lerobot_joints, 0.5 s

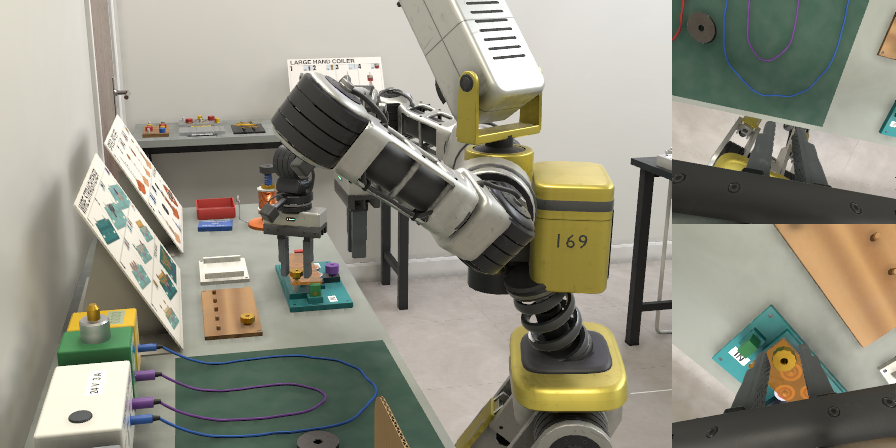R joints 106 48 -111 113 -84 78 159, 407 -191 887, 0 0 -100, 99 -12 0, 34. L joints 132 37 -96 134 -52 82 -67, 243 98 1031, 0 0 -100, 35 -94 0, 21. Torso joints 349. Base. Camera 51 1285 1413, 18 -94 -28, -98 -18 -1
{"right_j1.pos": 105.7, "right_j2.pos": 48.3, "right_j3.pos": -110.6, "right_j4.pos": 112.8, "right_j5.pos": -83.7, "right_j6.pos": 77.8, "right_j7.pos": 158.7, "right_grip.pos": 31, "left_j1.pos": 132.0, "left_j2.pos": 37.2, "left_j3.pos": -96.3, "left_j4.pos": 133.7, "left_j5.pos": -52.4, "left_j6.pos": 81.9, "left_j7.pos": -67.4, "left_grip.pos": 19, "t1.pos": 348.6, "forward.pos": 0.0, "left.pos": 0.0, "turn_left.pos": 0.0}

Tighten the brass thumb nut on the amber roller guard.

{"right_j1.pos": 104.0, "right_j2.pos": 48.5, "right_j3.pos": -108.8, "right_j4.pos": 112.6, "right_j5.pos": -84.4, "right_j6.pos": 78.7, "right_j7.pos": 107.0, "right_grip.pos": 31, "left_j1.pos": 132.0, "left_j2.pos": 37.2, "left_j3.pos": -96.3, "left_j4.pos": 133.7, "left_j5.pos": -52.3, "left_j6.pos": 81.9, "left_j7.pos": -67.4, "left_grip.pos": 19, "t1.pos": 348.3, "forward.pos": 0.1, "left.pos": 0.0, "turn_left.pos": 0.0}
